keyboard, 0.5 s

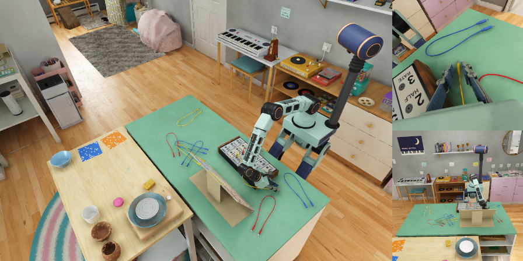R 402 1318 874, 71 70 6, 8 0 -100, 27. Base. Camera 1342, -4 68 73, 100 6 0

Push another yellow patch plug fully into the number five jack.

> a2 x10
